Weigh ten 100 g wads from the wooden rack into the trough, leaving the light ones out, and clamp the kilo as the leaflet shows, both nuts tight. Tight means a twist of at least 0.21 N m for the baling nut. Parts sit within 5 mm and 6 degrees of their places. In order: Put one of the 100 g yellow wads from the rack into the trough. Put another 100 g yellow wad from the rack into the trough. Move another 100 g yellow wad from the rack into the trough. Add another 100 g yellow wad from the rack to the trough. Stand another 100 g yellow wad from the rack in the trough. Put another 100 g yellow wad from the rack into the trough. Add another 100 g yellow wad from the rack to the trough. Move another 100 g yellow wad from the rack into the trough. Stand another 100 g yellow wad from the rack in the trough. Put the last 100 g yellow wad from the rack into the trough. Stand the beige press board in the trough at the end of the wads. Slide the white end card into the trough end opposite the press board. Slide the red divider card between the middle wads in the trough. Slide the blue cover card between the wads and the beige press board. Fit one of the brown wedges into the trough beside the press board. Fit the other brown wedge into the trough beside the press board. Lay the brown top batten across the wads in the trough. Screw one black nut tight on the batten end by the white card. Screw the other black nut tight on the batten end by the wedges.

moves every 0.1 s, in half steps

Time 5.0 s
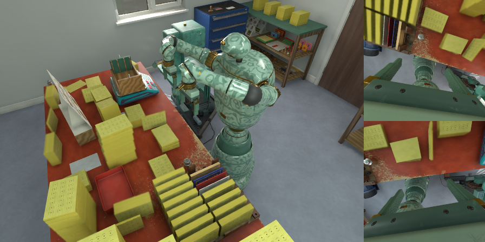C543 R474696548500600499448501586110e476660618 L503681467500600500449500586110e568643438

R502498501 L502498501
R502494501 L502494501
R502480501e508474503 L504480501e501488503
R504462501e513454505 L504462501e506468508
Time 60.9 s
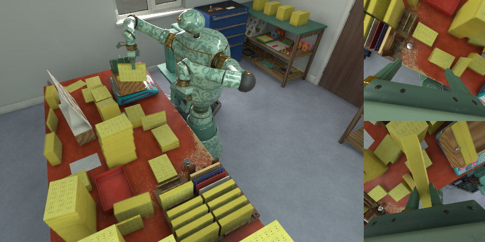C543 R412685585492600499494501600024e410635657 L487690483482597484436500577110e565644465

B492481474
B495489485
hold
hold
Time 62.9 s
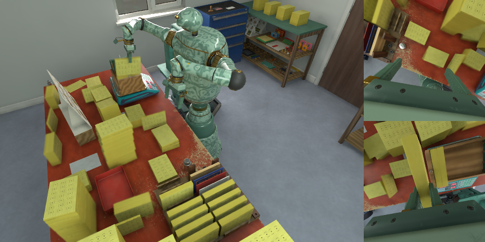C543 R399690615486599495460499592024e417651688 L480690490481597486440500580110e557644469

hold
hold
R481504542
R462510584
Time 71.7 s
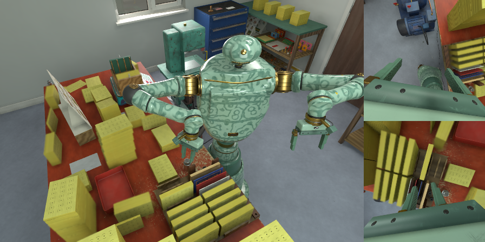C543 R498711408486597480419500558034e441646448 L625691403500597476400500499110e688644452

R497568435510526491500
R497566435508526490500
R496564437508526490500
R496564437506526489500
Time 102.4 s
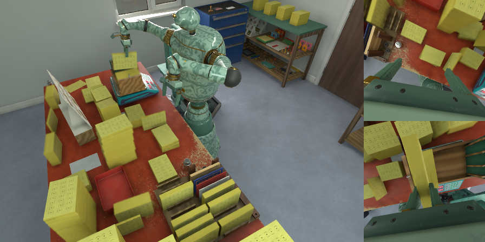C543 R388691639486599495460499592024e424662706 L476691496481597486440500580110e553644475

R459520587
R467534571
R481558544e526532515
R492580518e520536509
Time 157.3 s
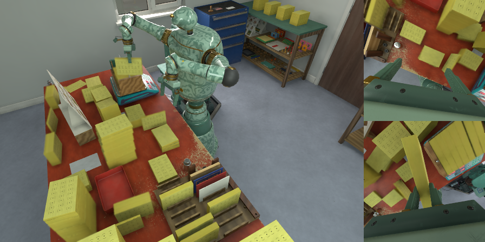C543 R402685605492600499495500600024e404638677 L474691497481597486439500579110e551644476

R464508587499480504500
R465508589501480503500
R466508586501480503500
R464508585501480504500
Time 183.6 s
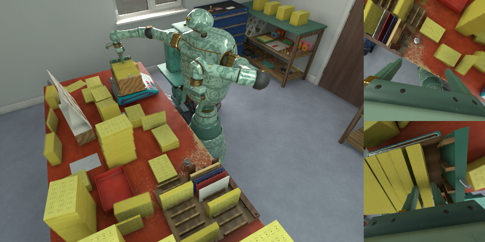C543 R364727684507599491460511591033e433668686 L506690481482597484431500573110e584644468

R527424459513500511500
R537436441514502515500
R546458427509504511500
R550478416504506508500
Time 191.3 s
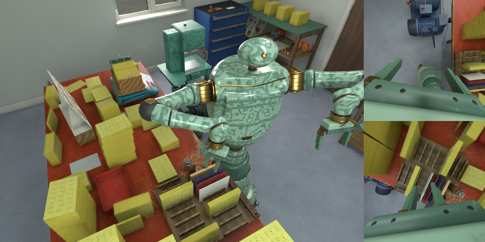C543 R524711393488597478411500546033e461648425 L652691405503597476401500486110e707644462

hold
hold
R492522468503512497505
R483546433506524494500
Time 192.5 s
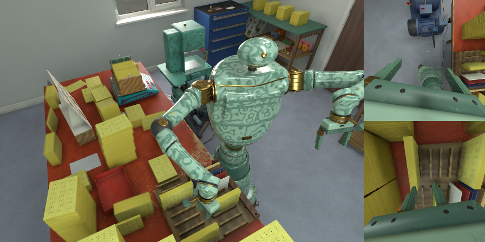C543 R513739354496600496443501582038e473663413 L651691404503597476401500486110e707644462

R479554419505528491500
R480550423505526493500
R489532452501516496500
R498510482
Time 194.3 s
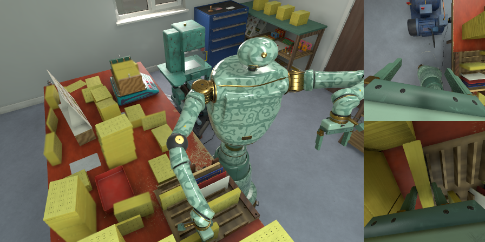C543 R511762342500600500456500590038e488679405 L651691404503597476401500486110e707644461

hold
hold
R500498500500500500484
hold
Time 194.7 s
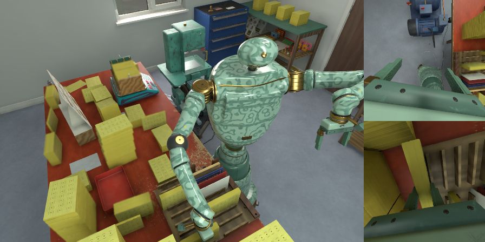C543 R511762342500600500456500590027e489680405 L651691404503597476401500486110e707644462

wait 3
R499500502500500500497
R499496502
R499472502
R500444500e483462500
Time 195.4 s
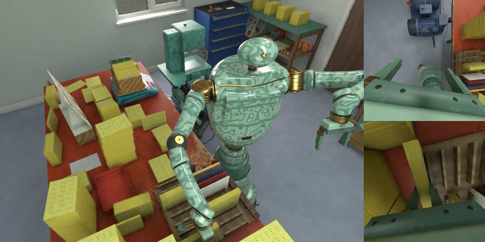C543 R511760342500600500456500590024e488678406 L651691404503597476401500486110e707644462

R500426500
R499416502
R500404500
R500394500
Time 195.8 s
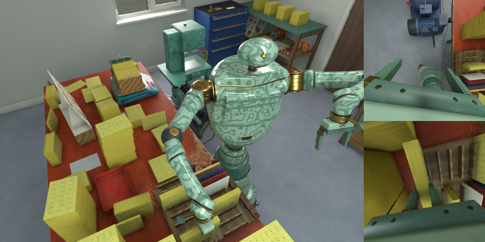C543 R511745342500600500456500590024e483668406 L652691404503597476401500486110e707644461

R502390505
R504394512
R510408533500490500500
R515424556499480502500
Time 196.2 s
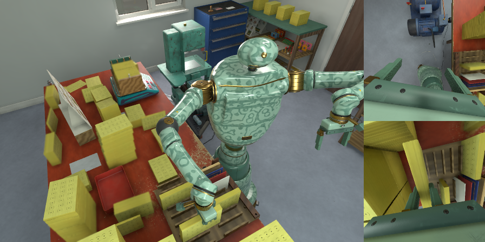C543 R512721345500600499453501588024e478657409 L652691404503597476401500486110e707644461

R519434574499474502500e457458534
R522438582499472502500e460462537
R525440587499472502500e465468534
R523442586499472502500e469468534
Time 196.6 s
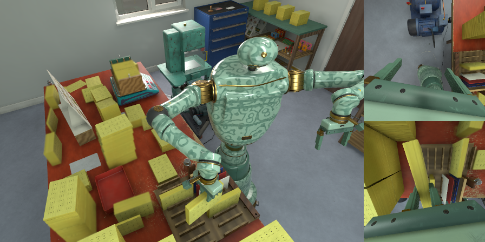C543 R516707362498600497437501577024e469650417 L651691405503597476401500486110e707644462

R524444584499472502500e474468533
R524442584499470502500e479472529
R523442586501470504500
R524440584499472504500
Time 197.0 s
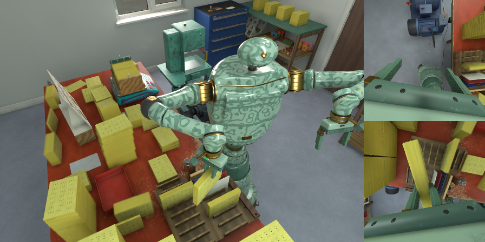C543 R521695380497600494421501562024e464643424 L651690404503597476401500486110e707644462

R526442585499472502500
R523448580501474503500
R513466549501484503500
R504486518
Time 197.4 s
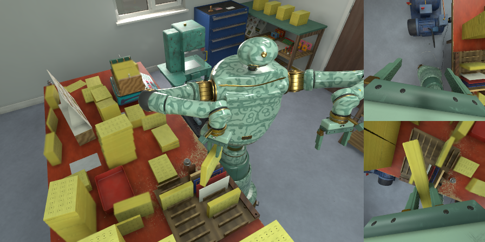C543 R526685395496600492412500548024e462637429 L652690405503597476401500486110e707644462

R501498503
hold
hold
B499498497
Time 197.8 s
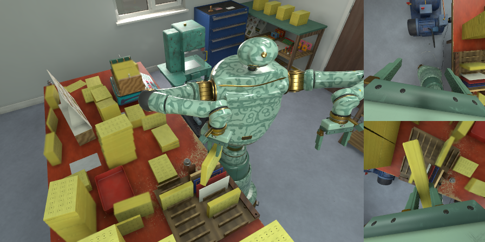C543 R526685395496600493412500547024e462637429 L651691404503597476401500486110e707644461

B496495492
B492492486
B489488480
B486485474
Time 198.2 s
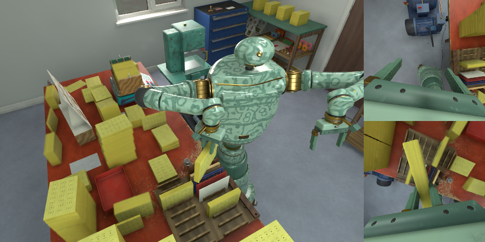C543 R518685399496600493414500551024e456637436 L644691404502597476401500490110e702644459

B482482468
B480479463
B477476458
B474474454
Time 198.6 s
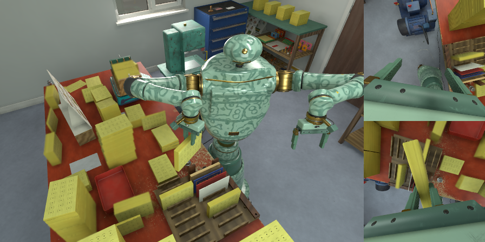C543 R498685414495600494420500560024e440637457 L624691405500597476400500501110e687644453

B472471450
B470469446
B468468442
B466466440
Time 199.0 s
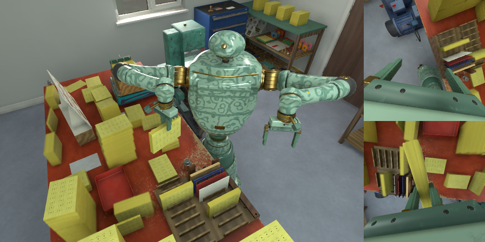C543 R471685439494600495431500572024e421637491 L594691410496597476401500517110e664644447

B464465438
B464464436
B463464435
B463463434
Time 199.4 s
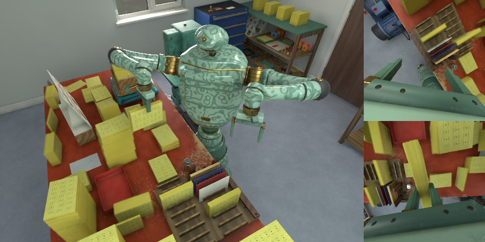C543 R445685474493600496446500584024e406637535 L560691422491597478406500535110e636644445

B463463434
B463464435
B464465436
B465465438
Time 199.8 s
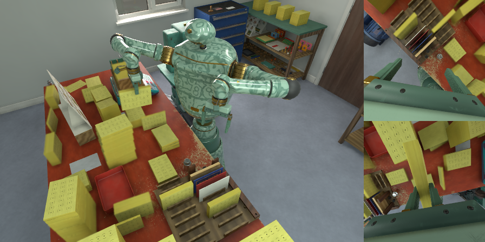C543 R426685515493600497463500593024e399637582 L528690441487597480415500553110e607644449

B466466441
B468468443
B470470446
B472471450
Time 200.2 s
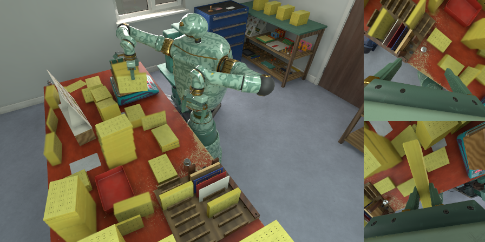C543 R416685553492600498480500598024e401637624 L504690463484597482426500567110e583644457

B475474455
B478477459
B480479464
B483482469
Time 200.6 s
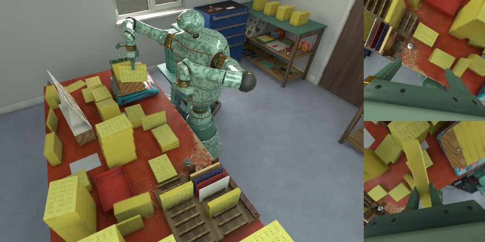C543 R412685582492600499492500600024e407637654 L489690481482597484435500576110e567644465

B486485475
B489489480
B493492486
B496496493
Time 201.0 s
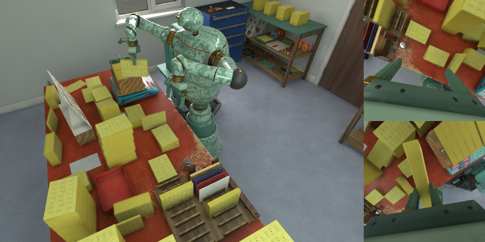C543 R413685596492600500498500600024e411637668 L482690491481597485439500580110e559644470

hold
hold
hold
hold
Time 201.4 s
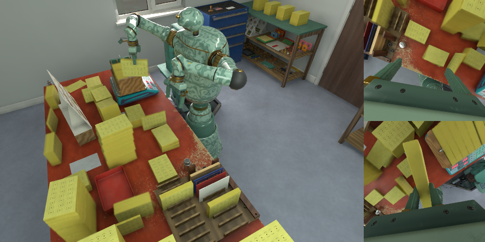C543 R413685597492600500499500600024e412637669 L482691491481597486440500580110e559644470

hold
R481502536499494502500
R461504571499488502500
R453506587499484502500
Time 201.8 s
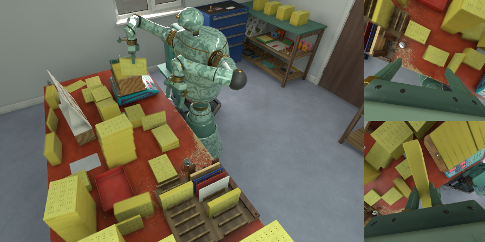C543 R408685604491600499494500600024e414642676 L482691491481597486440500580110e559644470

R453506587499484502500
R454504586501486503500
R452504583501486503500
R452506585501484504500
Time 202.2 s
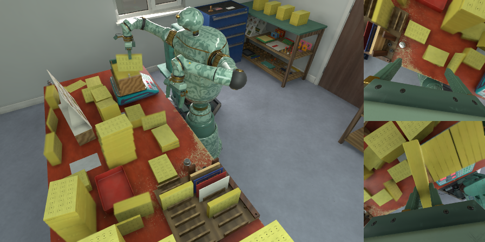C543 R398687622490599498483501599024e420652691 L482691491481597486440500580110e559644470

R451506587501484504500
R452506585501486503500
R452506585501486503500
R452506585501486503500
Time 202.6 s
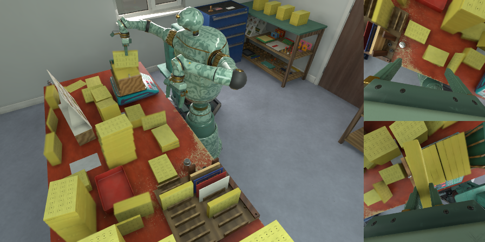C543 R388688641489599496472501596024e428661701 L482691492481597486440500580110e559644470

R454504586501484504500
R451504587501484504500
R455506582501486503500
R472504550501492503500
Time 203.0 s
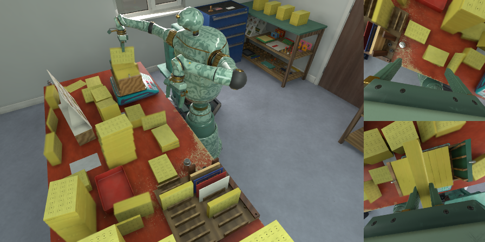C543 R378690659487599494461500592024e434666705 L482690492481597486440500580110e559644470

R490500518
hold
hold
hold
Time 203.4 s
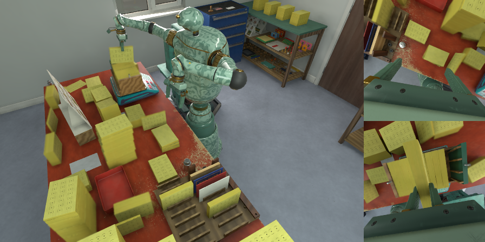C543 R376690661487599495460499592024e434666706 L482691491481597486440500580110e559644470

hold
R502498501
hold
hold
hold
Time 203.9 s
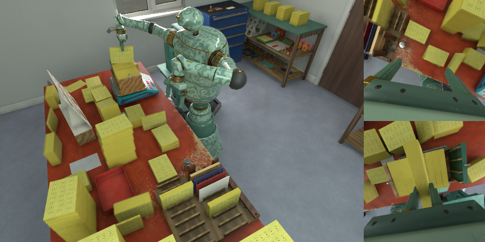C543 R376690661487599495460499592024e435666706 L482690492481597486440500580110e559644470

R483504543e508514503
R464508585e511520506
R456512603e509516505
R457514601e504510501
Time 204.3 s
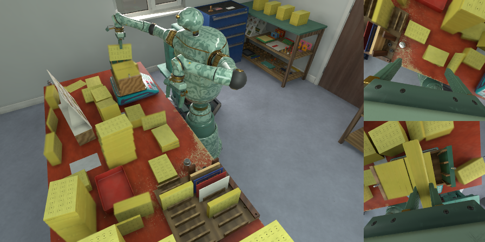C543 R370692676487599494460500592024e436669707 L482690492481597486440500580110e559644470

R460520590
R468532576
R479556548
R489578519
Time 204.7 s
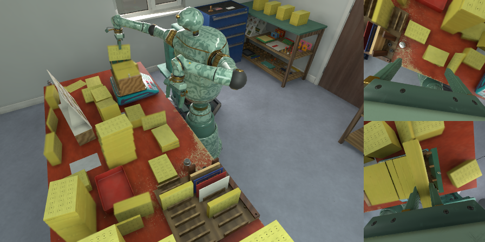C543 R363700691487599494460500592024e437671707 L482691492481597486440500580110e559644470

R496592505e517534506
R499592502
R500578500
R504560501
